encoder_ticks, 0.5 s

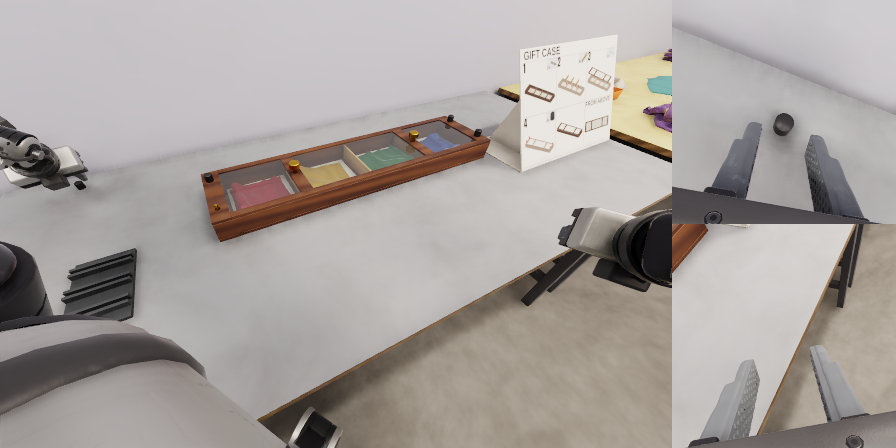R joints 117 40 -123 125 45 -66 -79, 499 -144 142, 75 0 -66, 0 -100 0, 42. L joints 67 99 -99 56 -97 27 40, 248 861 45, 28 64 -72, 91 -41 0, 37. Torso joints 323. Base. Head 30 45. Camera 110 40 419, 61 35 -71, 50 -87 0
3376,2499,644,3475,2561,1302,1151,42,2811,3176,920,2690,941,2350,2505,37,323,0,0,2048,2389,2559

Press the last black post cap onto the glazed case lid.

3376,2499,644,3476,2561,1302,1151,42,2801,3087,856,2535,1154,2309,2339,32,323,0,0,2048,2388,2559
